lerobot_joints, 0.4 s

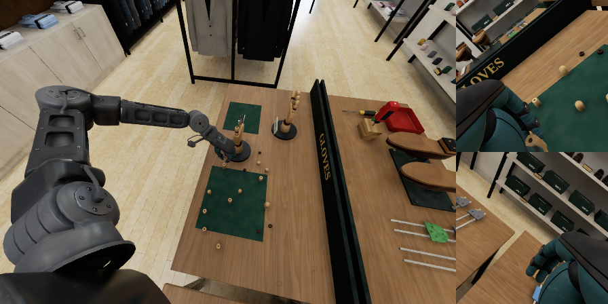R joints 36 106 -28 131 -110 78 -103, 422 -458 1123, 0 1 -100, 76 -65 0, 56, tips 15 11 124, 24 82 125, 6 82 125, -10 41 66. L joints 22 88 -48 109 110 -36 -50, 432 382 879, 2 -1 -100, -61 79 -2, 8, tips 15 -35 124, 24 -57 126, 6 -58 125, -10 -42 56. Torso joints 370. Base. Head 53 56. Camera 203 57 1522, 34 45 -83, 80 -60 0
{"right_j1.pos": 36.3, "right_j2.pos": 105.7, "right_j3.pos": -28.2, "right_j4.pos": 130.6, "right_j5.pos": -110.1, "right_j6.pos": 78.0, "right_j7.pos": -102.9, "right_grip.pos": 58, "right_thumb_x.pos": 15.3, "right_thumb_y.pos": 11.3, "right_thumb_z.pos": 124.5, "right_index_x.pos": 24.2, "right_index_y.pos": 81.7, "right_index_z.pos": 125.5, "right_middle_x.pos": 6.3, "right_middle_y.pos": 82.0, "right_middle_z.pos": 125.3, "right_ring_x.pos": -9.9, "right_ring_y.pos": 40.6, "right_ring_z.pos": 65.9, "left_j1.pos": 21.9, "left_j2.pos": 88.2, "left_j3.pos": -48.1, "left_j4.pos": 109.5, "left_j5.pos": 110.0, "left_j6.pos": -35.6, "left_j7.pos": -50.4, "left_grip.pos": 8, "left_thumb_x.pos": 15.0, "left_thumb_y.pos": -35.0, "left_thumb_z.pos": 123.9, "left_index_x.pos": 24.2, "left_index_y.pos": -57.1, "left_index_z.pos": 125.7, "left_middle_x.pos": 6.1, "left_middle_y.pos": -58.3, "left_middle_z.pos": 125.1, "left_ring_x.pos": -9.8, "left_ring_y.pos": -42.4, "left_ring_z.pos": 56.4, "t1.pos": 369.9, "forward.pos": 0.0, "left.pos": 0.0, "turn_left.pos": 0.0, "pan.pos": 53.1, "tilt.pos": 56.1}

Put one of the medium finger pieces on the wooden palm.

{"right_j1.pos": 36.3, "right_j2.pos": 105.7, "right_j3.pos": -28.2, "right_j4.pos": 130.6, "right_j5.pos": -110.0, "right_j6.pos": 78.0, "right_j7.pos": -102.9, "right_grip.pos": 58, "right_thumb_x.pos": 15.2, "right_thumb_y.pos": 11.4, "right_thumb_z.pos": 124.5, "right_index_x.pos": 24.2, "right_index_y.pos": 81.7, "right_index_z.pos": 125.5, "right_middle_x.pos": 6.3, "right_middle_y.pos": 82.0, "right_middle_z.pos": 125.2, "right_ring_x.pos": -9.9, "right_ring_y.pos": 40.6, "right_ring_z.pos": 66.0, "left_j1.pos": 28.5, "left_j2.pos": 89.2, "left_j3.pos": -41.0, "left_j4.pos": 106.8, "left_j5.pos": 110.6, "left_j6.pos": -45.5, "left_j7.pos": -41.3, "left_grip.pos": 0, "left_thumb_x.pos": 16.2, "left_thumb_y.pos": -51.4, "left_thumb_z.pos": 118.0, "left_index_x.pos": 21.4, "left_index_y.pos": -47.1, "left_index_z.pos": 121.7, "left_middle_x.pos": 5.8, "left_middle_y.pos": -50.1, "left_middle_z.pos": 121.3, "left_ring_x.pos": -9.8, "left_ring_y.pos": -43.0, "left_ring_z.pos": 55.8, "t1.pos": 369.9, "forward.pos": 0.0, "left.pos": 0.0, "turn_left.pos": 0.0, "pan.pos": 53.0, "tilt.pos": 56.1}
